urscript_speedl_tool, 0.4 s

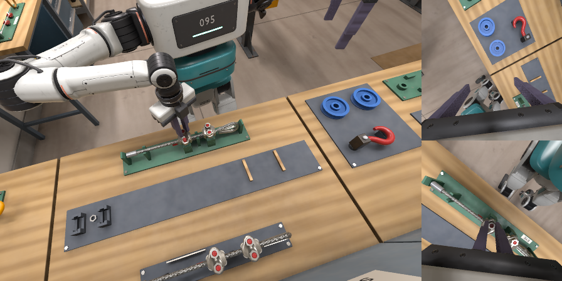R -124 556 348, 0 100 0, 69 0 72, 19. L 345 347 551, 0 100 0, -6 0 -100, 128. Base. Camera 646, -4 87 48, 100 5 0

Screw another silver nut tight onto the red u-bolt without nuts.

speedl(in_tool([0.000, 0.000, 0.000, 0.01, 0.00, 1.80]), a=5) # right
rq_move(230) # right
speedl(in_tool([0.000, 0.000, 0.000, 0.00, 0.00, 0.00]), a=5) # left
rq_move(0) # left
set_base([0.000, 0.000, 0.000])
